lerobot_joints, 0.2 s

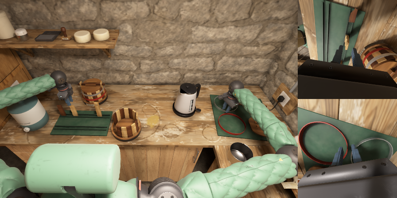R joints 120 82 -124 88 -86 86 -104, 680 -775 982, 0 0 -100, 95 31 0, 26. L joints 109 58 -105 109 100 -88 -45, 734 324 1062, 0 0 -100, 100 -9 0, 28. Torso joints 643. Base. Camera -91 -176 1873, 71 -4 -70, -5 -100 0
{"right_j1.pos": 119.8, "right_j2.pos": 82.1, "right_j3.pos": -123.5, "right_j4.pos": 87.9, "right_j5.pos": -86.3, "right_j6.pos": 85.8, "right_j7.pos": -103.7, "right_grip.pos": 24, "left_j1.pos": 109.4, "left_j2.pos": 58.0, "left_j3.pos": -105.4, "left_j4.pos": 109.0, "left_j5.pos": 99.6, "left_j6.pos": -87.6, "left_j7.pos": -45.4, "left_grip.pos": 26, "t1.pos": 642.9, "forward.pos": 0.0, "left.pos": 0.0, "turn_left.pos": 0.0}

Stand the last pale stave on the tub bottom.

{"right_j1.pos": 119.8, "right_j2.pos": 82.0, "right_j3.pos": -123.5, "right_j4.pos": 87.8, "right_j5.pos": -86.2, "right_j6.pos": 85.8, "right_j7.pos": -103.7, "right_grip.pos": 24, "left_j1.pos": 107.8, "left_j2.pos": 58.0, "left_j3.pos": -105.7, "left_j4.pos": 109.4, "left_j5.pos": 98.3, "left_j6.pos": -86.3, "left_j7.pos": -45.0, "left_grip.pos": 18, "t1.pos": 642.8, "forward.pos": 0.0, "left.pos": 0.0, "turn_left.pos": 0.0}
